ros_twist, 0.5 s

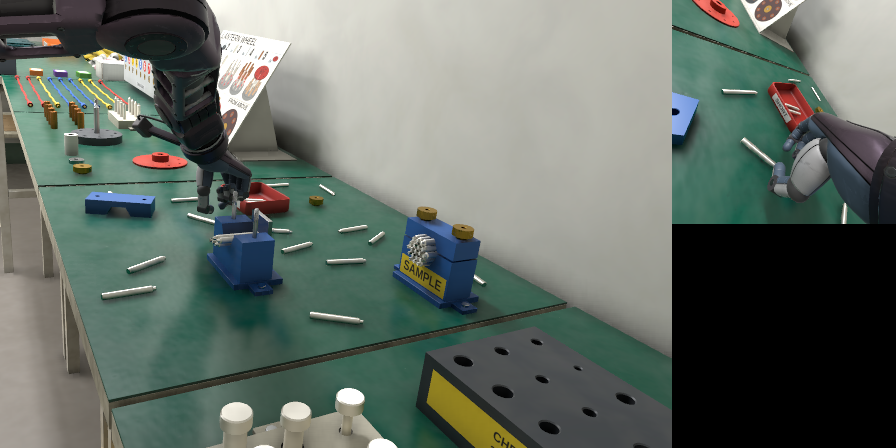R 412 192 21, 0 0 -100, 52 86 0, 9, tips 14 24 91, 15 55 92, 5 36 62, -8 34 55, -18 33 50. Base. Camera 482 -668 312, 13 94 -32, 99 -9 11

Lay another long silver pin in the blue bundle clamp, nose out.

twist: {linear: {x: 0.000, y: 0.001, z: -0.039}, angular: {x: 0.00, y: 0.00, z: 0.00}}
gripper: {position: 0.010}
thumb: {thumb_x: 0.000, thumb_y: 0.000, thumb_z: 0.000}
index: {index_x: 0.000, index_y: 0.000, index_z: 0.000}
middle: {middle_x: 0.000, middle_y: 0.000, middle_z: 0.000}
ring: {ring_x: 0.000, ring_y: 0.000, ring_z: 0.000}
little: {little_x: 0.000, little_y: 0.000, little_z: 0.000}
cmd_vel: {linear: {x: 0.000, y: 0.000}, angular: {z: 0.000}}
